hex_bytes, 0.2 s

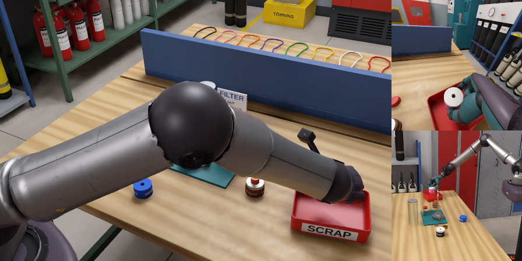R 264 678 691, -20 86 46, 91 0 40, 27, tips 15 17 124, 15 74 126, 7 44 64, -10 42 57, -22 41 52. Base. Camera 762, -3 59 81, 100 5 0

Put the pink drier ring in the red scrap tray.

7818198E4800800800E0F800800800800800800800800800800800800800800800800800800
